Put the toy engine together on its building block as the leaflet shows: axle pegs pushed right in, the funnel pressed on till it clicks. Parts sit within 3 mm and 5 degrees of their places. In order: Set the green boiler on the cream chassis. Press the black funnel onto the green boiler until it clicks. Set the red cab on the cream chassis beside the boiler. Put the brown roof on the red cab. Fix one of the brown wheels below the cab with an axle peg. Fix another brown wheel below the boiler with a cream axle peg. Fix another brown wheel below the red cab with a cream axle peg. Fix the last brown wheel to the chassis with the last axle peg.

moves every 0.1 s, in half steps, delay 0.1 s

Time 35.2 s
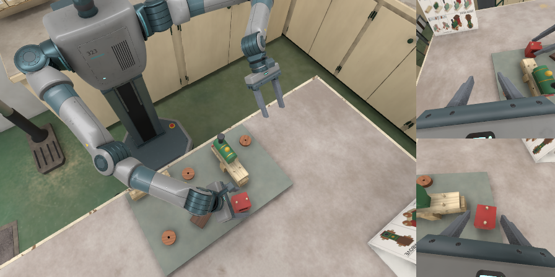C562 R529735301557581517529500404090e416687331 L564700381536575444416500446071e552646502

hold
hold
hold
hold
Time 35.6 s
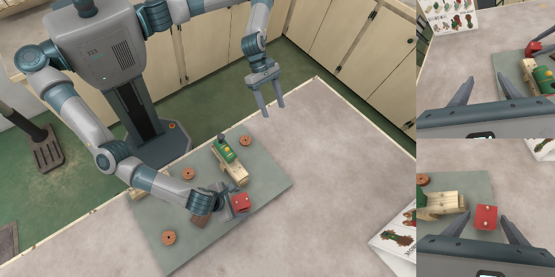C562 R530737302557581516528499404090e416687332 L564700381536575444416500446071e552646502

hold
R496498502500500500460
R496498502500500500460
R496496502500500500460
R494496500500500500460
R494496500500500500490
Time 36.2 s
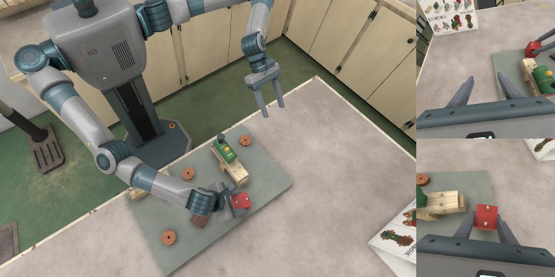C562 R530738302556581516528500404056e416687332 L564700381536575444416500446071e552646502

R496496500500500500490
R496496502500500500490
hold
hold
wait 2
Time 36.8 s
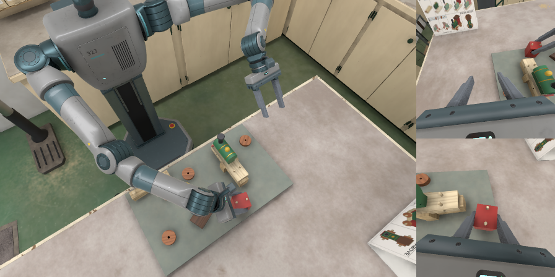C562 R530738302556581516528500404056e417687332 L564700381536575444416500446071e552646502

hold
hold
hold
R494496502
hold
hold
R494496502
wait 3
R496474502
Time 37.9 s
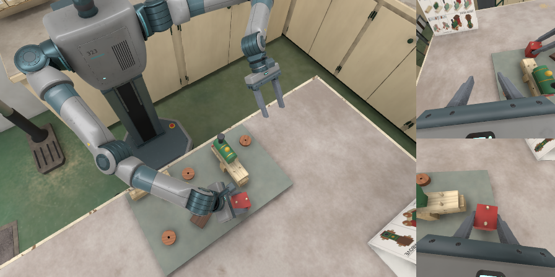C562 R530737302556581516528500404056e416687332 L564700381536575444416500446071e552646502

R496452500500502498500e504488498
R496434500500516498500
R496430502500530500500
R497432508500542500500
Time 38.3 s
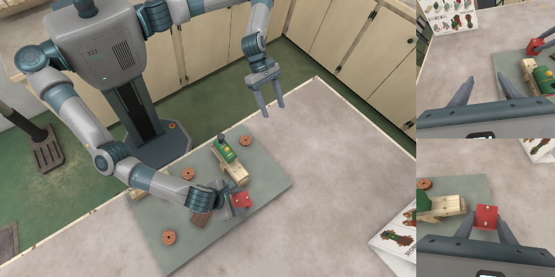C562 R530731301557581514524500403056e415687331 L564700381536575444416500446071e552647502

R497436514500546500500
R498442522502546498500
R498446528502548498500
R499450534502548500500
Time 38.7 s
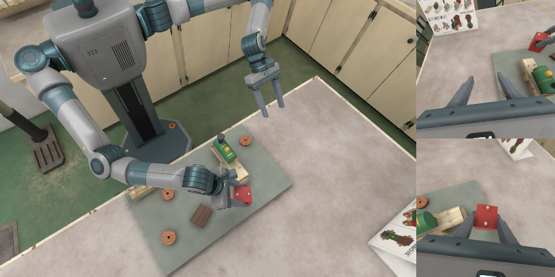C562 R530721304559581499498499400056e411689328 L564700381536575444416500446071e552647502

R499454540500548500500
R499460544500548500500e526506526
R498466546500548500500e528506530
R496472550500548500500e532496528
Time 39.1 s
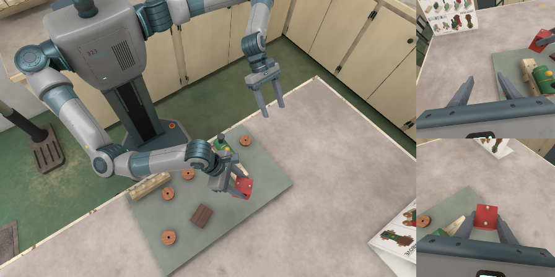C562 R530714310556581483471500404056e413691330 L564700381536575444416500446071e552647502

R496476552500548500500e532482522
R494480555500548500500e531472518
R494484557500548500500e536466519
R492490557500548500500e538464523
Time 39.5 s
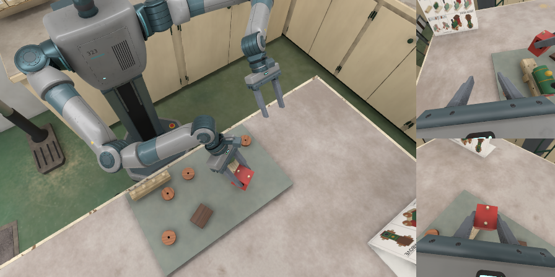C562 R530711318549581468446500416056e417689334 L564700381536575444416500446071e552646502

R490498557500548500500e540464527
R488504555500548498500e540466529
R486516551502546500500e539470531
R483526543502538500500e528478524
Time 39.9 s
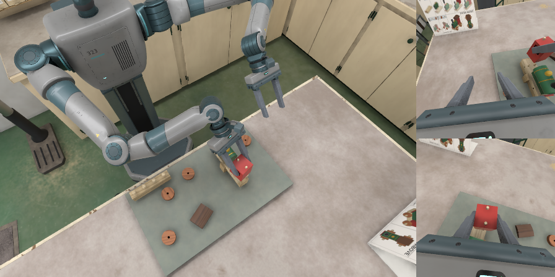C562 R529711328539581456425500434056e423684337 L564700381536575444416500446071e552646502

R482532531502526500500e519484515
R485526519500514500500e508490505
hold
hold
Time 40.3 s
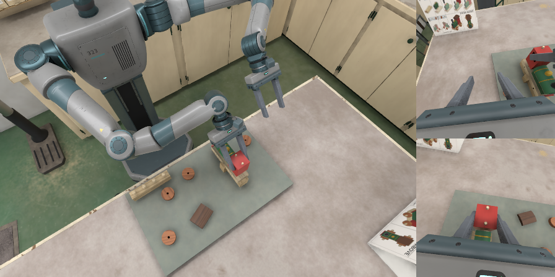C562 R527716333532581451416500446056e427681339 L564700381536575444416500446071e552646502

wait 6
R498498500
hold
hold
hold
R496500500
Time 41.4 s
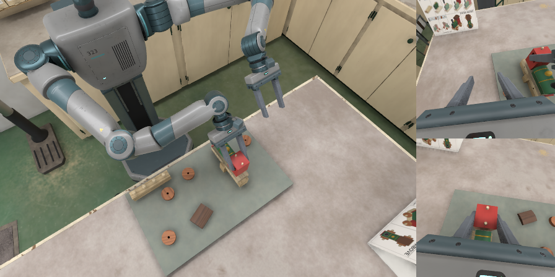C562 R527716333532581451416500446056e427681339 L564700381536575444416500446071e552646502

R498504500e502488498
R498508498e500488496
R498508498e500484494
R496512500e500488496
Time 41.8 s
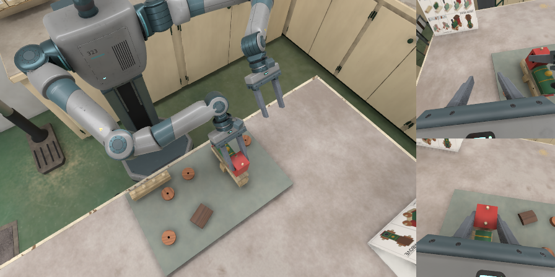C562 R527717332532581451416500446056e427680339 L564700381536575444416500446071e552646502

R496516502e500488496
R496518502e500492498
R496522500e500494498
R498514500e502494500
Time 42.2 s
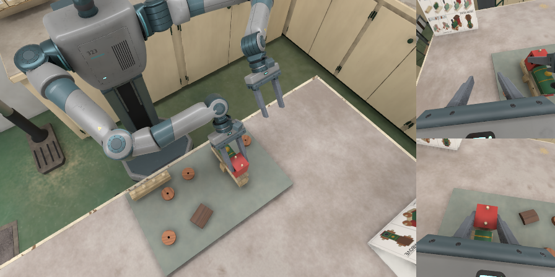C562 R527721332532581450416500446056e426678338 L564700381536575444416500446071e552646502

hold
hold
hold
hold
R496500500500500500522
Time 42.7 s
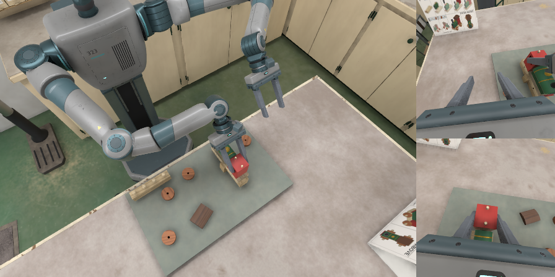C562 R527722332532581450416500446056e426677337 L564700381536575444416500446071e552646502

hold
hold
hold
hold
hold
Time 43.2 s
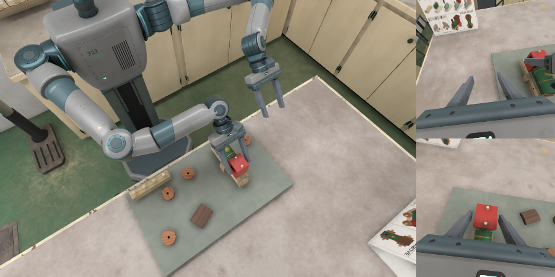C562 R527722332531581450416499446078e426677337 L564700381536575444416500446071e552647502

R493474509e504470496
R489452515e501450490
R485426519
R480414524500498500532
R476402522500496500500
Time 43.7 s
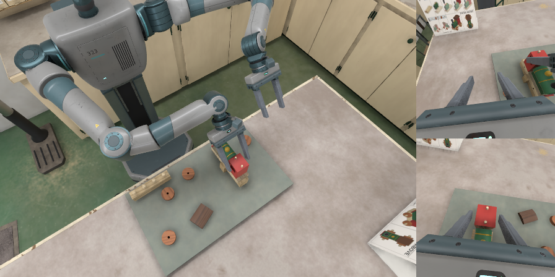C562 R527716334532581450416500446078e426671336 L564700380536575444416500446071e552646502

R469396516500492498500e490430479
R449406490498490498500e460428453
R429430461498486498500e435444433
R412470431498484498500
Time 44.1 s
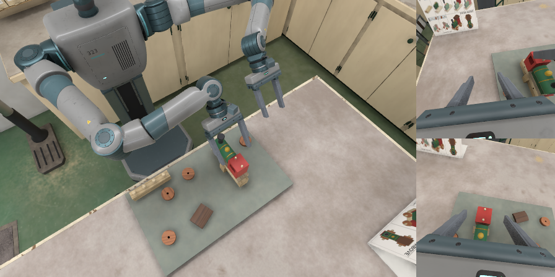C562 R522700337534580451418500443110e424660332 L564700381536575444416500446071e552646502

R411508413498482498500
R416538406498482498500
R423558408496482498500
R429572411496482498500
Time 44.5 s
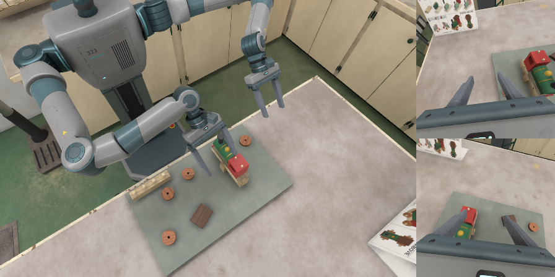C562 R509698324540579453424500435110e406659318 L564700380536575444416500446071e552646502

R433580415498482496500
R439586416498482496500
R444592420498482496500
R448598422498482496500
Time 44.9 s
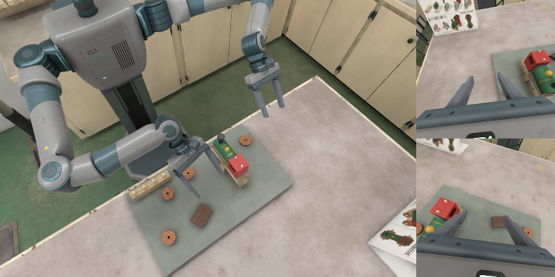C562 R498711310546577456431500427110e387668309 L564700381536575444416500446071e552646502

R454602427498482496500
R463602433498484496500e427554492
R472596444498484496500e444546496
R485580459e464536501
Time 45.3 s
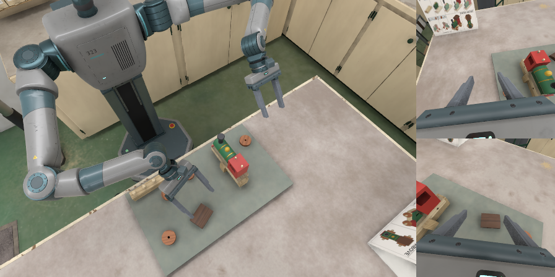C562 R490728297552576460439500421110e372678306 L564700380536575444416500446071e552646502

R494562474498492498500
R499538488
R500518494
hold
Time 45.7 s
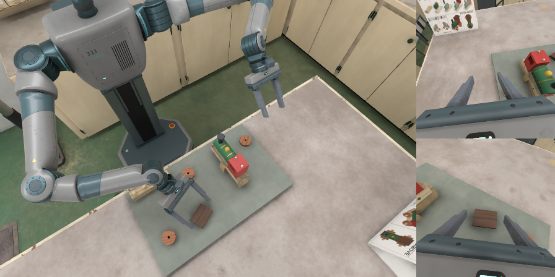C562 R489740292554575463443500418110e367684306 L564700381536575444416500446071e552647503

hold
hold
R502508500
R506518498
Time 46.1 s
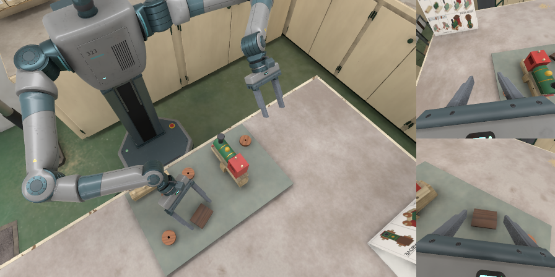C562 R489741291555575462444500417110e367684307 L564700381536575444416500446071e552647502

R510530495
R510534493
R506526494
hold
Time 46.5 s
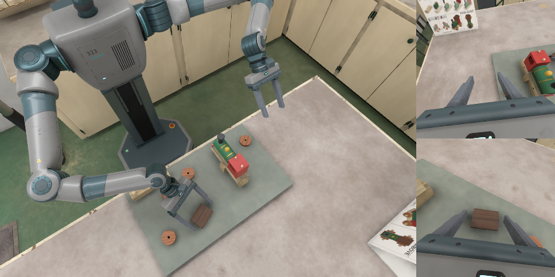C562 R491746290555575463444500417110e369686308 L564700381536575444416500446071e552647502

hold
hold
hold
R498498502500500498460
R498498502500500498460
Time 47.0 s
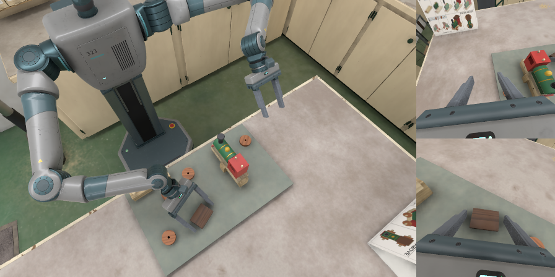C562 R491747290555575462443500418110e369687308 L564700381536575444416500446071e552647502

R498498500500500500460
R496498500500500500460
R496498500500500500490
R496498502500500500490
R498498502500500500490
hold
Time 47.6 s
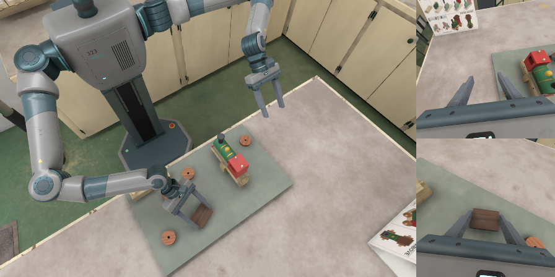C562 R491747290555575462443500418079e369688308 L564700381536575444416500446071e552647502

R498498500
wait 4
R496474500
R498450502500496500500
R505418510500484498500
